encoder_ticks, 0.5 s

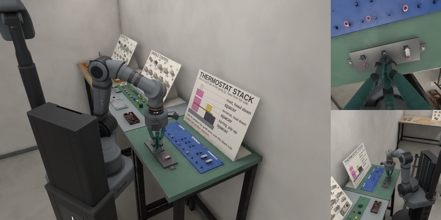R joints -42 118 0 116 -21 75 86, 241 -149 32, 0 0 -100, -5 -100 0, 10. Torso joints 585. Base. Camera -506 -617 713, 76 43 -48, 49 -87 -1
1565,3395,2053,3366,1812,2900,3024,10,585,0,0,2048

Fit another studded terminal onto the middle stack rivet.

1565,3395,2051,3365,1811,2904,3022,22,585,0,0,2048
